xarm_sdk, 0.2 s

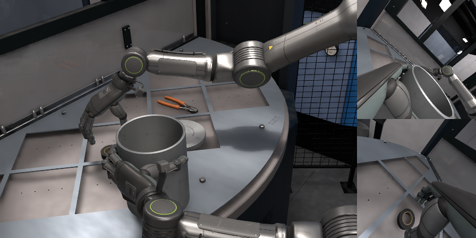R 851 -446 81, 1 -5 -100, 98 20 -1, 80, tips 17 7 148, 25 104 149, 5 105 149, -15 105 145, -32 106 130. L 719 -182 188, -40 -90 -17, -91 41 0, 114, tips 18 26 139, 24 -146 134, 4 -145 135, -15 -143 133, -34 -136 113. Camera 690 589 758, -5 -85 -53, -99 9 -6
right.set_servo_cartesian([850.9, -445.7, 80.6, -179.7, 3.0, 101.8])
right.set_gripper_position(592)
right.move_thumb(17.5, 7.1, 147.8)
right.move_index(24.9, 104.3, 149.2)
right.move_middle(4.9, 104.6, 149.2)
right.move_ring(-14.6, 105.5, 144.5)
right.move_little(-32.0, 105.8, 130.0)
left.set_servo_cartesian([719.0, -181.7, 188.1, -179.9, -79.9, -114.3])
left.set_gripper_position(850)
left.move_thumb(18.2, 25.6, 139.1)
left.move_index(24.4, -145.6, 134.3)
left.move_middle(4.5, -145.1, 135.3)
left.move_ring(-14.7, -143.0, 133.4)
left.move_little(-33.7, -135.8, 113.1)

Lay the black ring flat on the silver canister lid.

right.set_servo_cartesian([850.9, -445.9, 66.9, -179.7, 3.0, 101.8])
right.set_gripper_position(596)
right.move_thumb(17.5, 6.9, 147.8)
right.move_index(24.9, 105.0, 149.2)
right.move_middle(4.9, 105.1, 149.2)
right.move_ring(-14.6, 105.7, 144.5)
right.move_little(-32.4, 107.7, 130.0)
left.set_servo_cartesian([717.0, -182.4, 187.8, -180.1, -79.9, -114.6])
left.move_thumb(18.2, 25.0, 139.3)
left.move_index(24.4, -140.6, 137.1)
left.move_middle(4.6, -143.0, 136.0)
left.move_ring(-14.7, -141.6, 134.1)
left.move_little(-33.8, -135.8, 113.3)
